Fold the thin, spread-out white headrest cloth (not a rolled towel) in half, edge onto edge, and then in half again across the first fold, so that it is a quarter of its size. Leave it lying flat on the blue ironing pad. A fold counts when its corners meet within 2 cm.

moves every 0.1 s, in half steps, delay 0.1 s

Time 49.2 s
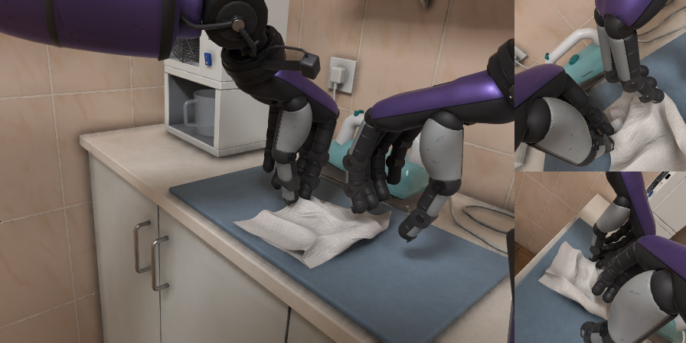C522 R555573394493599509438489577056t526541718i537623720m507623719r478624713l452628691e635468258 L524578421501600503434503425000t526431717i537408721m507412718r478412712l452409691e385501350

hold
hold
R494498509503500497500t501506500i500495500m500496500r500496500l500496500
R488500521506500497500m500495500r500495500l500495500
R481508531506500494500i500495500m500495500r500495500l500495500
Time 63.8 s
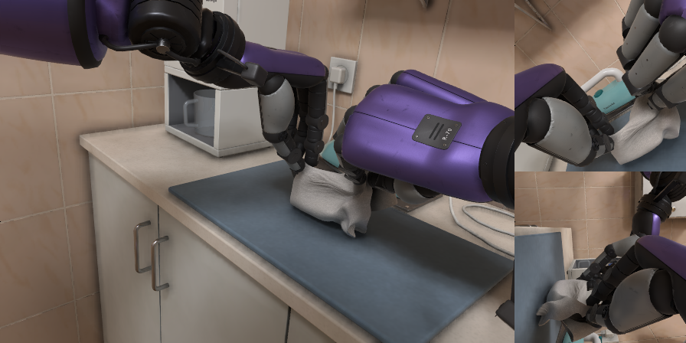C522 R548560398510552585413463533000t526570719i537593721m507590720r478588713l451591691e648500236 L525563422527593526434537434000t526431717i537407721m507412718r478412712l452409691e362501354

hold
R491500489499502501500 L487506487
R480504481496502504500 L476516476501502501500
R473510474493504504500 L464526468
R471516472492504506500 L461530468
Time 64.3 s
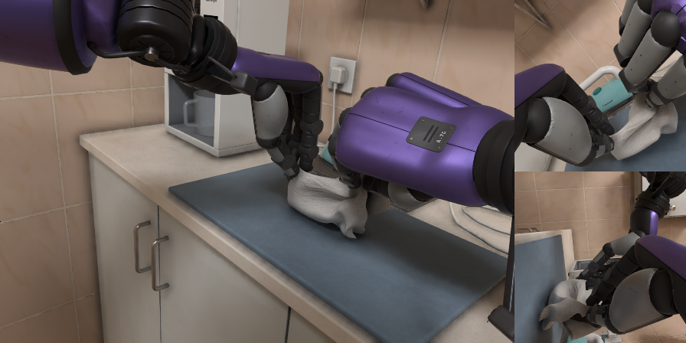C522 R545561396510554583414462535000t526570719i537593721m507590720r478588713l451591691e648500237 L521565419527593527434538435000t526431717i537407721m507412718r478412712l452409691e359502355

R468522472490504507500 L463534467
R468528472487502507500 L464538465
R470532474487502507500 L466538467
R473536476487502507500e485474553 L466536469
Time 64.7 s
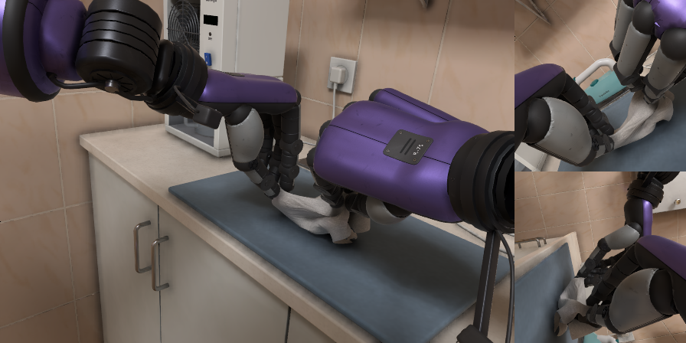C522 R538568391509562578418460541000t526570719i537593721m507590720r478588713l451591691e647498240 L513572412527592528435539435000t526431717i537407721m507412718r478412712l452409691e350507355

R474538478487502507500e484476554 L470536474
R480532483489502509500e487486545 L474532475
R486528486489500506500e489486543 L480522481
R491516489493500504500e491490536 L484514485
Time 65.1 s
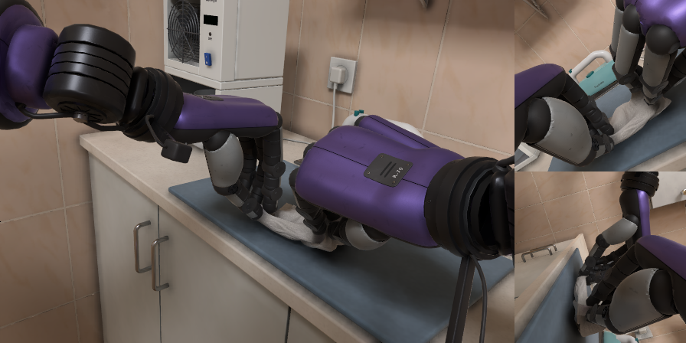C522 R533577386506569572421459546000t526570719i537593721m507590720r478588713l452591691e646496245 L507580407527592528434539435000t526431717i537407721m507412718r478412712l452409691e343513356

R494506492 L493506490
R500508494496500501500 L494512494
hold
hold
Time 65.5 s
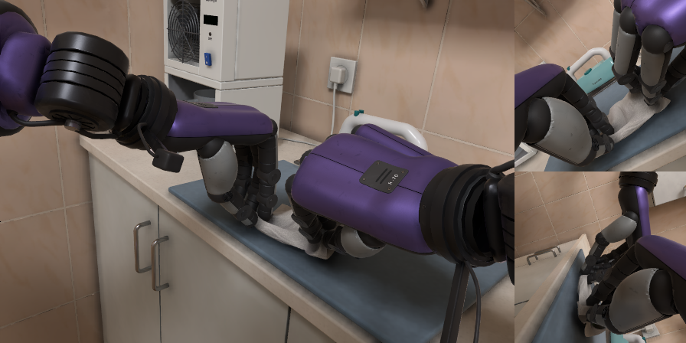C522 R532579385505571570422459547000t526570719i537593721m507590720r478588713l452591691e645495247 L506581406527593527434538435000t526431717i537407721m507412718r478412712l452409691e341514355

hold
hold
hold
hold
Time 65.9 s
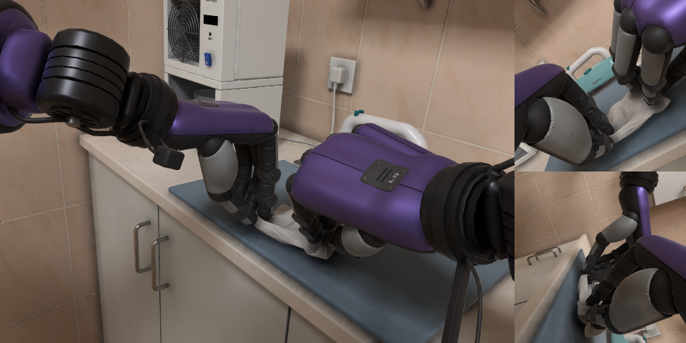C522 R532579385505571570422459547000t526570719i537593721m507590720r478588713l452591691e645495247 L506581406526593526434537435000t526431717i537407721m507412718r478412712l452409691e341513355

Rt503527490i498482493m500494496r500501500l500501500
Rt502514494i499494497m500501498r499507500l500507500
Rt501497498i499509500m500511499r500515500l500511500
Rt500488500i499513500m500514500r500516500l500516500
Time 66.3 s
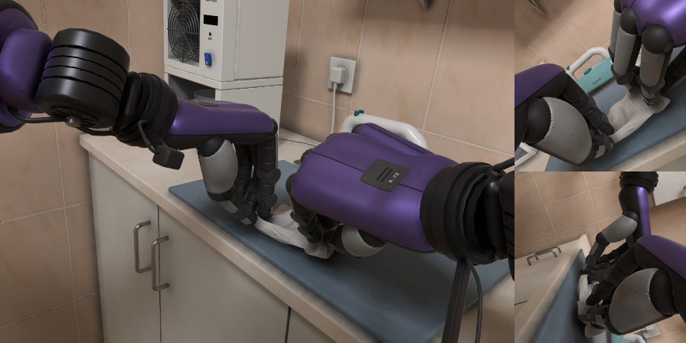C522 R532579385505571570422459547000t526570718i537594721m507592719r478593713l452596691e645495247 L506581406526593526434537435000t526431717i537407721m507412718r478412712l452409691e341513355

Rt500485501i500516501m500514501r500511500l501510499
Rt500490501i500507499m500507501r500505500l500507500
Rt500497500i500500498m500502500l500503500
hold
